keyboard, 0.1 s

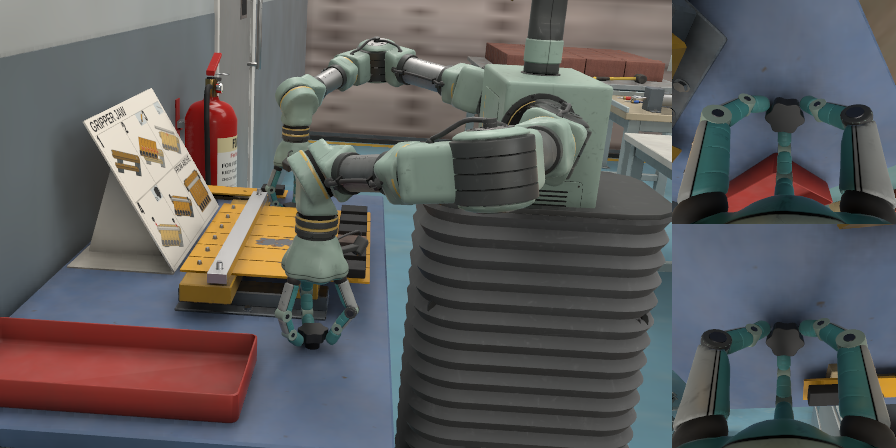R -70 490 1677, 0 100 0, -80 0 60, 40, tips 0 -26 147, 25 14 147, -25 14 147. L -10 493 1042, 0 100 0, 96 0 -29, 40, tips 0 29 146, 25 -13 146, -24 -13 145. Base. Camera 516, 2 30 95, 100 -5 0

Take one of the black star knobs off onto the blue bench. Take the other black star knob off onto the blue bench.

R> z14 thumb 0 -3 0 index 2 1 0 middle -2 1 0 L> z12 thumb 0 1 0 index 2 -1 0 middle -2 -2 0
